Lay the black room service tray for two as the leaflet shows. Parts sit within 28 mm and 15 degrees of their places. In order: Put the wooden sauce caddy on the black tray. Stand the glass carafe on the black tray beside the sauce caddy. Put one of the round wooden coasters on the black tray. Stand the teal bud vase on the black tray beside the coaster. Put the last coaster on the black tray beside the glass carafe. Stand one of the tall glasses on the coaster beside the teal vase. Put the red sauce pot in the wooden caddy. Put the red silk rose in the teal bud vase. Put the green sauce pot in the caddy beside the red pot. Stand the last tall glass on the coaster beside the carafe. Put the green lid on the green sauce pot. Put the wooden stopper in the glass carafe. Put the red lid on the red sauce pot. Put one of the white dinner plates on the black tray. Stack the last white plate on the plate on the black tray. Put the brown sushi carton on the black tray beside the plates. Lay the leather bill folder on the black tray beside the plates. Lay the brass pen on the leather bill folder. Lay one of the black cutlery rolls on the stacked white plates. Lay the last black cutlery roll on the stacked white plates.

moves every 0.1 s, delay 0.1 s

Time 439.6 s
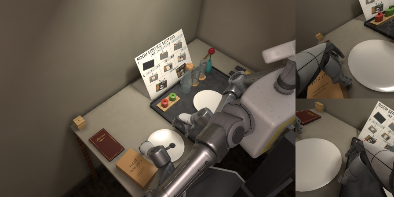C551 R542806440488598487436503577053t511503634i517599635m507547580r489543571e628760489 L502806404515598510568497427053t511497634i517401635m506453580r489457572e499713305

hold
hold
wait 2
Re505507492
Re515521479
Re522530467
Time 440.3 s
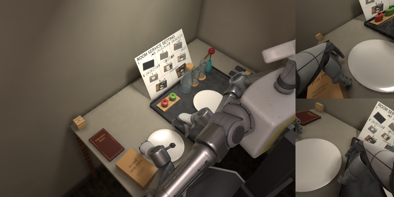C551 R542806440488598487436503577053t511504634i517599635m507547580r489543571e631764485 L502806404515598510568497427053t511497634i517401635m506453580r489457572e499713305

Re523531461
Re522528458
Re520525455
Re518523452
Re516519450
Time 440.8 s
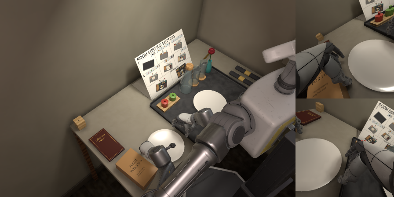C551 R542806440489598486436503577053t511503634i517599635m507547580r489543571e642778463 L502806404515598510568497427053t511497634i517401635m506453580r489457572e499713305

Re513516450
Re508509464 L501499500
hold
hold
hold
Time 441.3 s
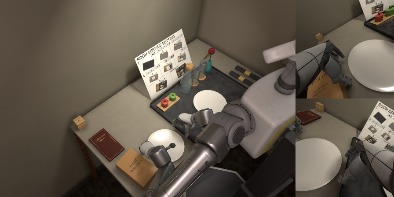C551 R543806439488598487436503577053t511503634i517599635m507547580r489543571e646782449 L502806404515598510568497427053t511497634i517401635m506453580r489457572e498714305

R501508500t501504500i500495500 L501508500t501497500i500505500
R501516500i500495501 L502516500t500498500i500504500
R502519500t500509501i500491501m500500498r500501498 L502519500t500493501i500508501m500500498r500500498
R502516500t500502500i499499500m499500500r500500501 L501517500t500498500i499502500m501500500r500499500
R501513500i500501500r500500501 L501514500t500498500i500504500
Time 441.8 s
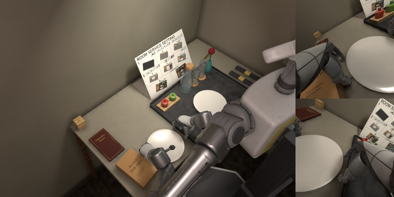C551 R543813440488598487436503577043t512510634i516591636m507547579r489544570e648783449 L502813405515598510568497427045t512492634i516408636m507453579r489457570e501720305

R501510500m500500501 L502510500500500501500t500495500i500506500m500500499r500500499
R500506499i500501500 L503505501t500500499i500499500m500500501r500501500
R498502497 L504501502t500501500
R496499495 L506500504i500495500m500500501r500500501
R495499494 L507500506i501495500
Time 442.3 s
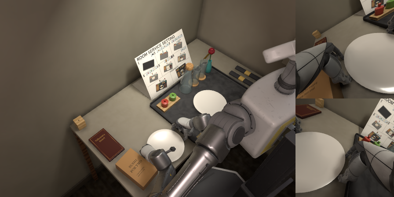C551 R541816439488598487436502577046t512508634i516594636m507547580r489543572e648783448 L503816405514599510568498427045t512492634i516408635m507453580r489457571e503724305

R495499495t500501500 L508500506
R495499495500500501500t500506500i501495500m500500499r500500499 L508500504500500499500t500499500
R496499495t501512500i503490500m500500496r500500497 L507499504t500497500i501504500
R497497495t501515500i503487500 L506498504t500492500i502510500m500500498r500500498
R497489495t501515500m500500497r500500497e492498502 L506490504t501487500i503515500m500500496r500500497
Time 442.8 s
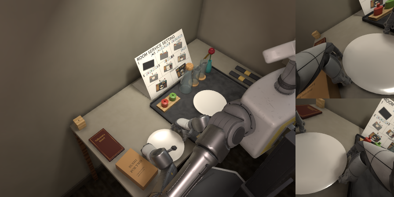C551 R540816438488599488436502577047t512507634i514594635m507547577r489543569e647783447 L504816406513599509568498427049t511495634i514405635m507453580r489457571e503725306

R499480497t501513500m500500497r500500497e489496511 L508481505t501487500r500500497
R506474503499501501500t501509500i503492501m500500497r500500497e494495520 L515475512t500487500m500500497r500500497
R515474511499502501500t500507500i502495501m500500497r500500497e503497519 L523475521501501499500t500489500i503510500m500500497r500500497
R522480519499502501500t500505500i502496500m500500497r500501497 L530480529t500492500i503508500m500500497r500500497
R527487523499502501500t500505500i502497500 L534486534501502499500t500494500i503506501m500500497r500500497
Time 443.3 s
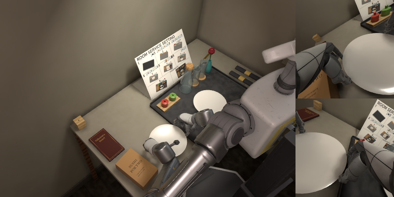C551 R547807444488599488438502578046t512508634i514593635m507547572r489544565e650782456 L510807413514599509567498426048t511494634i513407635m507453574r489456566e500725309

R529492524500503500500t500509500i503492500r500501499 L536492535501502499500t500495500i503505501m500500497r500499497e500538527
R529495525500503500500t500510500m500501499r500501499 L536495535500502499500t500495500i503504501r500499499
R528497525t500509500i503492501m500501499 L536496536501502499500t500491500i503509500r500499500
R529498525499502501500t500507500i503495500r500501499 L536497536501502499500t501487500i504512500m500499499r500499499
R530497525500503501500t500506500i503496500m500500501 L536497535501502499500t501487500i504513500m500499498r500499498e510541537
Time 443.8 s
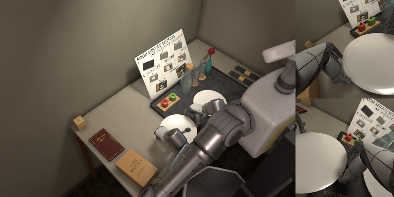C551 R563806459488599488440502580047t511507634i513593635m507548570r489545563e667781463 L525806429514599509564498423049t511495634i513407635m507453571r489455564e502745323

R529497525500503501500t500509500i503493500r500500501 L536497535501502499500t500487500m500499498e510538540
R529498525t500508500i503494501 L536497536501502499500t500490500i503509500m500500498r500499498
R529498526500502501500t500506500i503495501 L536497536501502499500t500493500i503506500
R529498525500503501500t500505500i503496501m500499501 L536497535501502499500t500494501i503505501m500500501r500500501
R528498525t500507500i503494500m500499502r500499501 L536498535501502499500t500495501i503503501m500500503r500501502e517529545
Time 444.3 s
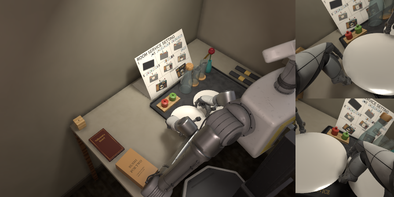C551 R579805474487599489444502583047t512507634i513594635m507548572r489545564e686777468 L540806446514599508561498421050t511496634i513407635m507452569r489454561e508763343

R529498526499502501500t501511500i504490500m500499500 L536498535501502499500m500501504r500501503e517526547
R529498526499502500500t501514500i504487500m500501498r500501498 L536497535500502499500t500491500i503508500r500501503e519523546
R529498525500503501500t501512500i504489501m500500497r500501497 L536497535500502499500t501486500i504512500m500500499r499500500e521521545
R528497525t500509500i503492501m500501497 L536497534501502499500t501486500i504512500r500499498e522518544
R528498524500502501500t500506500i503495501m500500499 L536498534501502499500t501487500m500500497e522516543
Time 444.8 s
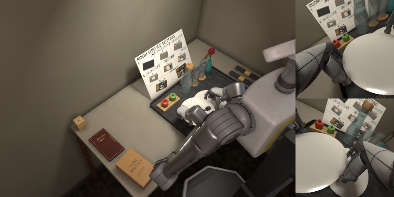C551 R596806489487599489447502585046t512508634i513593635m507548570r489546562e704769473 L556806462515599507559497419048t511495634i513408635m507452571r489455563e517773364

R528497525500502500500t500505500i503496500m500500501r500500501 L536497534501502499500t500487500m500499497r500499498e523513543
R528498525500502501500t500508500i503493500r500500502 L536497534501502499500t500487500r500499498e523510543
R527497525500502501500t501512500i504488500r500500501 L535496534501502499500t500488500i503512500
R526494524500502501500t501512500m500501499r500501499 L534494533501502499500t500488500
R524494522500502501500t500509500i503491501m500501498r500501498 L532494531501502499500t500488500
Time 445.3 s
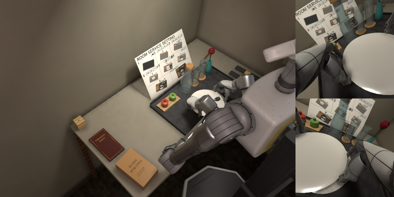C551 R612805504487599490450502587045t512509634i513593635m507548571r489546563e720756477 L571805479515599506556497417048t511494634i513408635m507451568r489453560e528778385

R514504513t500506500i503494501 L524504521t500487500
R504515503t500505500i503496501m500499501r500499501 L514515509t500487500e507501508
R496518496t500506500i503493500m500499503r500499502 L506518502t500487500e501501499
R494513495t501511500i504489500m500499502 L504514501t500488500
R495507495t501513499i504487500m500500499r500500499 L505507501t500488500
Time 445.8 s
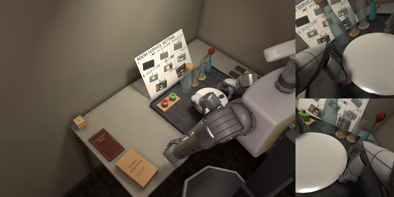C551 R617811509487599490451502587046t512508634i513593635m507548571r489545563e724755475 L576811484515599506555497416048t511494634i514408635m507451568r489453560e532778389

Rt501513499m500501497r500501498 L506503501501501499500t500488500
R495499496499500501500t500504500i503496501 Lt500488500i503510500
Rt500501500i503498500m500500501r500500501 Lt500489500
R494498496t500501500i503498500m500499504r500499503 Lt500490500i503508501
R495498496t500501500i503499500m500499505r500498504 L505502500t500490500
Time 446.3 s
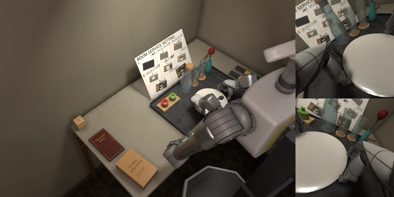C551 R618812509486599490451503587046t512509634i513593635m507548571r489546563e724755475 L576812484514599508554499416048t511494634i513408635m507451568r489453560e531778388

R498498497t500499500i503501501m500499505r500499504 L502502499t500493500i503504501m500501502r500501502
R502498500t500497500i503503501m500500506r500499505 L499502497t500499500i503498501m500501506r500501506
R505498502t499495500i503504501m500500506r500499506 L495502495t500502500i503494500m500501511r500503509
R507496504i502503500e507491505 L492500493t499504500i502493500
R506485503i501502500e507488509 L492490494i500493500m500500506r500501505
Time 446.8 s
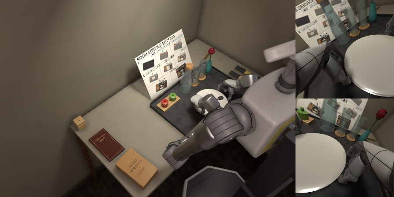C551 R620812510486598489451503587052t511504634i516598636m507547579r489544571e726753475 L574812483515599508554498416051t511495634i517403636m507453578r489456569e530778386

R500475503501500499500m500500501e503489512 L494477494i500498500
R491476511504500495500e487496520 L485481483499505500500
R482483520507499491500e472504528 L472493468499511501500
R479486523508499490500e467506529 L463499459499515502500
R481487519507500492500e472504524 L460497457499516502500
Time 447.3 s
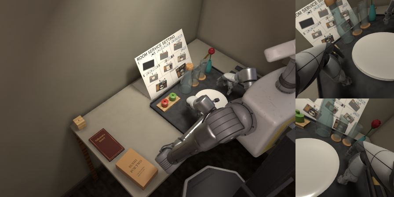C551 R615803518495600497451500587053t511503634i517599636m507547580r489544571e718752486 L564806472515599505543498410053t511497634i517401636m507453580r489456571e516773376

R490491511504500495500e483502514 L461495457499516502500
Re493501506 L463495457500516502500
R501499499 L463495457500516502500
L462495456500516502500e458443454
L462496457499516502500
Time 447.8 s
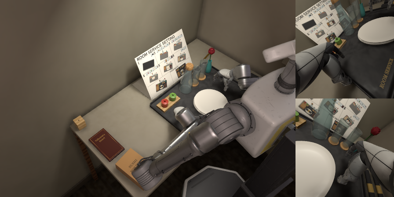C551 R613800521500600500451500587053t511503634i517599636m507547580r489544571e714752489 L544803450511599501515499401053t511497634i517401636m507453580r489456571e492750350

L461496457499516502500
L461496457500516501500
L462495457500516501500
L463495457500516502500
L463495458501515502500
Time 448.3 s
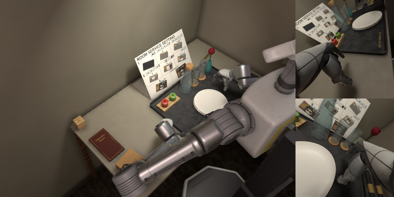C551 R612800521500600500451500587053t511503634i517599636m507547580r489544571e714752489 L523801427507600498485499401053t511497634i517401636m507453580r489456571e481715331

L462496457501515502500
L462496457500516502500
L463496457500516502500
L463496458501516501500
L464496459501515501500
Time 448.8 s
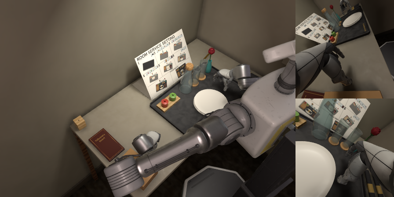C551 R612800521500600500451500587053t511503634i517599636m507547580r489544571e714752489 L503799405503600499458500409053t511497634i517401636m507453580r489456571e479685327

L465495460501514502500
L470496463500513501500
L476498467500512501500
L481499474500509501500
L486499481500507500500
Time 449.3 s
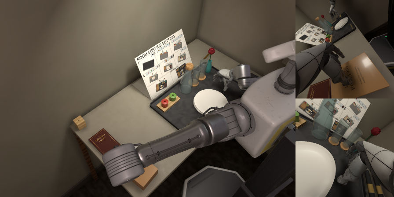C551 R612800521500600500451500587053t511503634i517599636m507547580r489544571e714752489 L487798388500600500439500421053t511497634i517401636m507453580r489456571e480673328

L493499490
hold
hold
hold
hold
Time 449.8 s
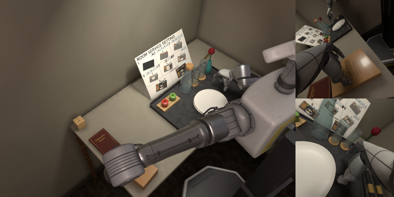C551 R612800521500600500451500587053t511503634i517599636m507547580r489544571e714752489 L485798385500600500437500423053t511497634i517401636m507453580r489456571e480672328

L501499500t500501500i500498499m500500501
Lt498511499i501486495m499495513r500500506
Lt496527493i504472488m498470536r498489531
Lt496535486i507465482m498434537r496449549
Lt497531483i507471482m501419518r498412534
Li505483487m502440499r500420509
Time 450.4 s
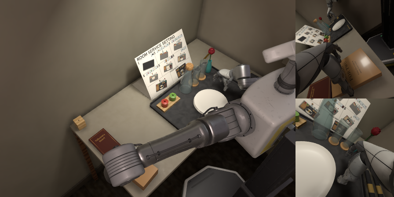C551 R612800521500600500451500587053t511503634i517599636m507547580r489544571e714752489 L485798386500600500437500423103t507525626i523365618m505392622r486410622e480673328

Li502493494m502471494r503449487
Lm500485494r502480489
Lt500504495r501491494
Lm500495497
hold
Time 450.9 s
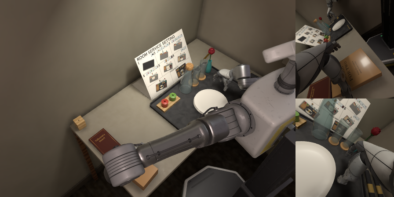C551 R612800521500600500451500587053t511503634i517599636m507547580r489544571e714752489 L485798386500600500437500423103t506539615i525358612m506357612r488357608e480673328

R499500498 Li500503502m500502502r500502502
R488500492 L501501500t500497502i500506505m500505505r500505505
R475499485 L501503500i500505505
R468499481 L500504500t500497502i500504504m500505505r500505505
R467499481e465518502 L500504499t501495503i500504504m500505505r500505504
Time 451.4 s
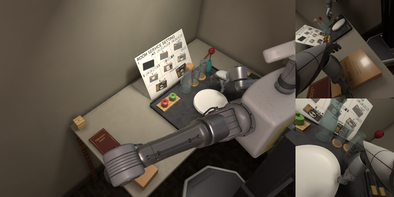C551 R604800516500600500451500587053t511503634i517599636m507547580r489544571e705758489 L485799386500600500437500423103t506537617i525363617m506363617r488362614e480674329

R471499483e468514502 L501503499500501501500t501495503i500505504m500505504r500505504
R478499487 L502503500t500496504i500505504m500505504r500505504
R489500492 L502502500t500496506i500505504m500505504r500504504
L502502500t500495505i500504503m500505504r500504504
R501499500 L501502500t500495504i500504504m500505504r500504504
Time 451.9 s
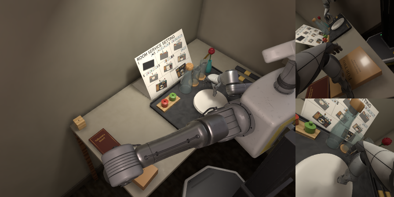C551 R593801510500600500451500587053t511503634i517599636m507547580r489544571e694763489 L485801386500600500436500423103t506529624i525371623m506371624r488369620e479675329

L501505500t501496502i500504504m500505504r500505504
L501514499i500504503m500505503r500506504
L501521499t500498500i500506504m500505503r500506504
L501522500500500500500i500506504m500505503r500505503
L501517500i500505503m500504503r500505503
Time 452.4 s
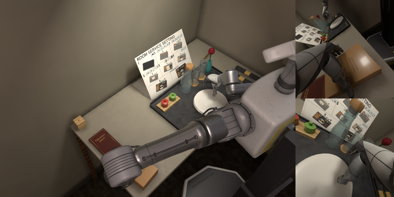C551 R593800510500600500451500587053t511503634i517599636m507547580r489544571e694763489 L484809386500600500436500423103t507524627i525378629m506378630r489378626e477682331

L501508500t500497500i500506503m500504503r500505503
Lt501495502i500501501m500504503r500505503
Li500501500m500505503r500505503
Lm500505503r500505502
Lt500501499m500506502r500505501
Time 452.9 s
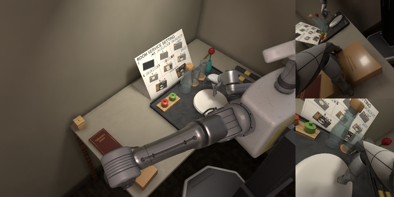C551 R594800510500600500451500587053t511503634i517599636m507547580r489544571e694763489 L484811386500600500436500423103t508520628i525379630m506384634r489385630e477684332

Lt500496501i500502501m500501500r500501500
Lt500490503i500505502m500502499
Lt500484505i500507503m500503500
Lt499486504i500508503m500505501r500502501
Lt499489502i500509503m500507501r500504501
Lt498491502
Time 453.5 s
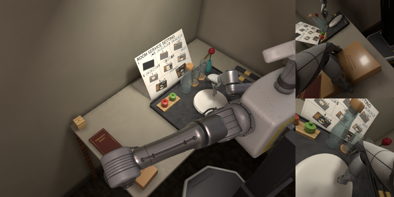C551 R593800510500600500451500587053t511503634i517599636m507547580r489544571e694763489 L484811386499600500436499423103t508513630i525380631m506384634r489384630e477683332

Lt498492501r500505501
L501497499t498493501r500504501
L501488499t498492501
L505480503t497493501
L518484517t497493501
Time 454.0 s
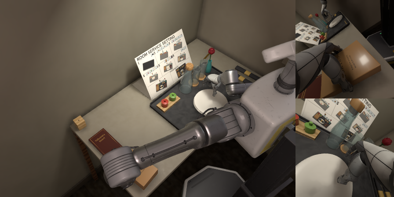C551 R593800510500600500451500587053t511503634i517599636m507547580r489544571e694763489 L485807386500600500436499423103t509513631i525382631m506385634r489385630e478680331

L532492531500501500500t497493501m500507501
R502500500 L539495540500502500500t497493501
L539493541501502500500t497493501
L540493541501502500500t497493501
L541492540501502500500t496493501
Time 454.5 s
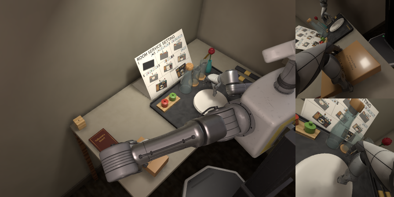C551 R593801510500600500451500587053t511503634i517599636m507547580r489544571e694763489 L503805405499600500434499425103t509513631i525382631m506385634r489385630e474685338

L541492541t496493501r501504501
L541492541500502499500t496494500
L541492541500502499500t496494500
L540492540501502500500t496494500
L540492540501502500500t496494501r500504501
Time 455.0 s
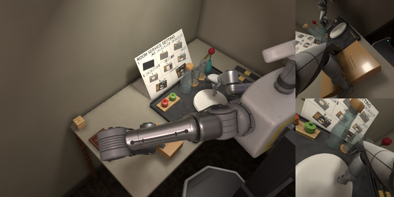C551 R593801511500600500451500587053t511503634i517599636m507547580r489544571e694763489 L523802426500600500432499427103t508513630i525382631m507386634r489386630e468692359

L541492540t495494501
L541494540500502500500t495494501r500504501
L540496540t496493500
L540497540501502500500t496493500e507516557
L540498539501502500500t496493500e511516557
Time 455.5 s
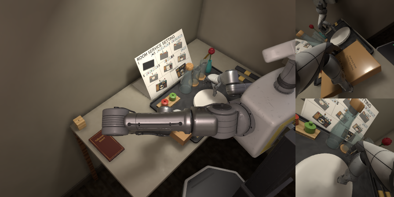C551 R593801511500600500451500587053t511503634i517599636m507547580r489544571e694763489 L544801447500600499430499429103t508514630i525383631m507386635r489386631e469700388

L538501538501502500500t496493501r500504501e514515555
L534504534t495493501e516517547
L526509525501501500500t496493501e515518534
L518513516t496493501i499506502e513519522
L508516507t496493501e508517509
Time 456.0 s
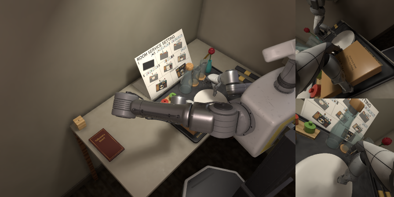C551 R594801511500600500451500587053t511503634i517599636m507547580r489544571e694763489 L559805463499600499428499431103t508514630i525383631m507386635r489386631e476709410

L502514501t496493501
L500508498t496493501
L500501499t496493500r500505501
Lt496493500
Lt496493501m501506501
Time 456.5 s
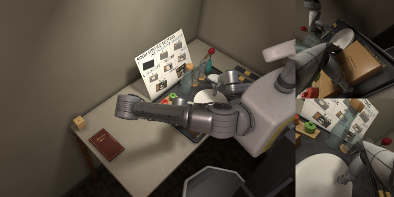C551 R594801510500600500451500587053t511503634i517599636m507547580r489544571e695763489 L560809464500600500428499431103t508513630i525383631m506386635r489386631e477713410

Lt495493501i500507502
Lt496493501i500506502r500504501
L500500499t498497500i500503501m500503500r500502501
L500501499t500500499i500499500m499500500r499500500
Lm500499500r500500499
Lt500500499i500499499m500499499r500499499
L500494499t500501500m500499499r500499499
L501484499t500501500i500499499m500498499r500498499
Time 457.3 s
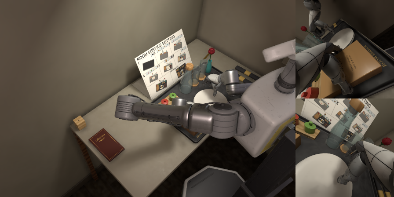C551 R594801510500600500451500587053t511503634i517599636m507547580r489544571e694763489 L560810464500600500428500431103t508516628i525381630m507384634r489385630e477713409

L501476499500498500500t499504499i500496497m500496497r500496498
L501473500500496500500i500497498
L501476499500493500500i500499499r500497498
L500482500500490501500i499500500m500495497r500495497
L500488499500489500500i500499500r500495497
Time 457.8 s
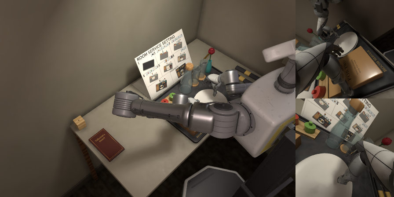C551 R594801510500600500451500587053t511503634i517599636m507547580r489544571e694763489 L560798463500600500433500425103t508520627i525378628m507380631r489380627e475707408

L501490499500491500500t500501500
L501493499500494500500i500499500
Li500499500
hold
hold
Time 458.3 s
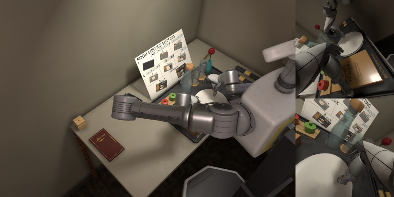C551 R594801511500600500451500587053t511503634i517599636m507547580r489544571e694763489 L560795464500600500443500418103t507521627i525376628m507376628r489376624e474708406

hold
hold
hold
L500500498
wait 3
R501498499 L501498499
R501493499e499494501 L501493499e500491503
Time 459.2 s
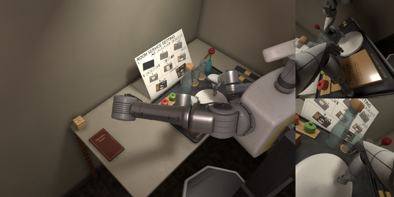C551 R594800510500600500451500587053t511503634i517599636m507547580r489544571e694763489 L560795463500600500442500418103t507521627i525376628m507376628r489376624e474708406

R500485499e499485501 L500485499e500483503
R500477499e498478502 L500478499e500477502
R500474499e498477502 L501474499e500475501
R501473499e499477502 L501473499e500475501
R501476499e499478501 L501476500e500477501
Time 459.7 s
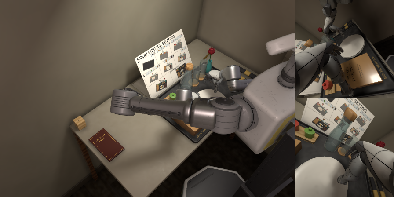C551 R594789510500600500451500587053t511503634i517599636m507547580r489544571e694753490 L560784463500600500442500418103t507521627i525376628m507376628r489375624e474697406

R501484499e500480499 L500484500e501483501
Re500488499 Le501491501
hold
L501500498
R500498500
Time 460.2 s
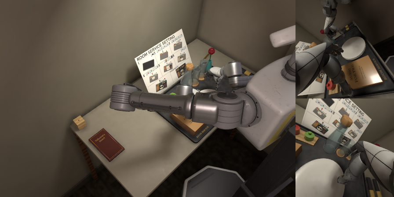C551 R594786510500600500451500587053t511503634i517599636m507547580r489544571e695748489 L560780463500600500442500418103t507521627i525376628m507376628r489375624e474692406

hold
B501499498
B508496488
B520489470
L501500503 B531482453
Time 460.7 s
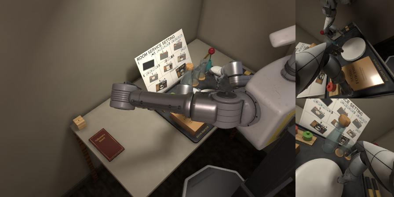C551 R598785514500600501454499589053t511503634i517599636m507547580r489544571e698748491 L562780468500600501439501420103t507521627i525376628m507376628r489375624e475692416

B537478444
B537479445
B530483456
B517490474
Lt500500499
